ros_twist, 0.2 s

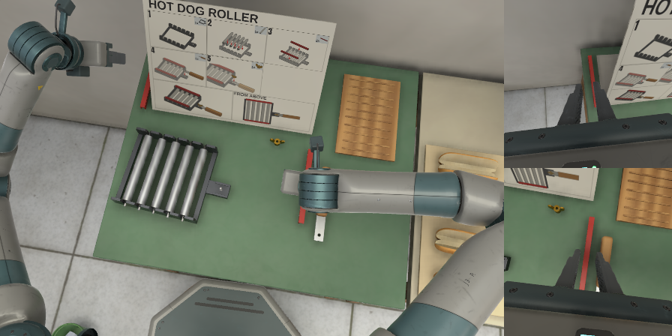R 499 -181 909, 33 -1 -94, -4 -100 0, 32. L 706 300 1015, 47 -16 -87, -2 -99 17, 23. Base. Camera 208 -88 1911, 29 4 -96, 13 -99 -1

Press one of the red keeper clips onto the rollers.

right_twist: {linear: {x: 0.000, y: 0.002, z: -0.094}, angular: {x: 0.00, y: 0.00, z: 0.00}}
right_gripper: {position: 0.032}
left_twist: {linear: {x: 0.000, y: 0.000, z: 0.000}, angular: {x: 0.00, y: 0.00, z: 0.00}}
left_gripper: {position: 0.023}
cmd_vel: {linear: {x: 0.000, y: 0.000}, angular: {z: 0.00}}
